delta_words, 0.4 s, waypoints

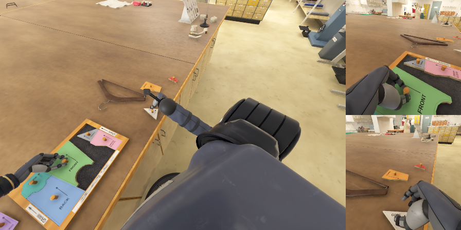R -115 520 438, -58 79 18, 30 0 96, 23, tips 15 20 124, 15 73 126, 6 43 74, -10 40 66, -21 39 60. L -506 562 125, 58 78 24, 36 1 -93, 2, tips 16 -35 125, 16 -59 125, 6 -45 63, -10 -43 56, -22 -42 51. Base. Camera 594, 0 82 57, 100 0 0

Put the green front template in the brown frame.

R left 9 down 24 near 16 tipaway 0 open 1t500500500i500499500m500501499r500501498l500500500 L right 0 close 2t500489496i502511496m500500500r500500500l500500500 B500500501
